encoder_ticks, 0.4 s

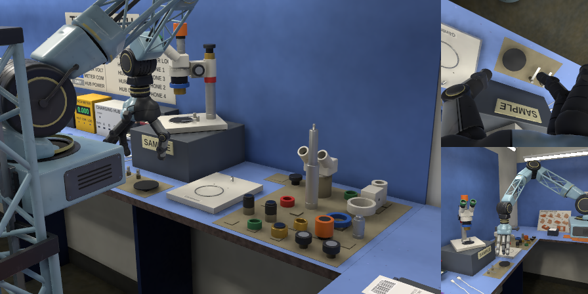R joints 20 54 57 116 -65 48 -29, 597 242 124, 1 2 -100, -26 97 1, 94, tips 0 -60 176, 30 125 157, 0 58 178, -30 125 157. Torso joints 624. Base. Camera -526 -855 599, 78 56 -29, 58 -82 -2
2271,2664,2701,3368,1313,2598,1723,94,0,-60,176,30,125,157,0,58,178,-30,125,157,624,0,0,2048

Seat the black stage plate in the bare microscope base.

2270,2697,2713,3370,1274,2609,1539,94,0,-60,176,30,125,157,0,58,178,-30,125,157,625,0,0,2048
